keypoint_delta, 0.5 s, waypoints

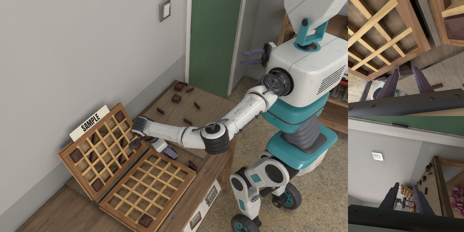R 368 875 1386, -97 0 -24, 0 100 0, 45. L -15 1027 874, 43 86 26, -52 0 85, 48. Base. Camera 1070, 0 68 73, 100 0 0

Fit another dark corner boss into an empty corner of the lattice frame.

R500500500 L500503500520499467479499535 B500500500
